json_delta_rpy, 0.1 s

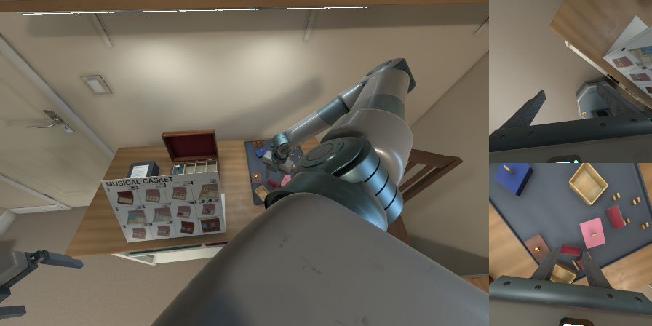R 275 -496 60, 0 0 -100, -99 -13 0, 58. L 529 288 190, 0 0 -100, 0 -100 0, 128. Base. Head -50 52. Camera 103 -61 769, 39 -47 -79, -77 -64 0

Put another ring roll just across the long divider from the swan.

{"right": {"position": {"x": 0.1, "y": -0.2, "z": -3.0}}}
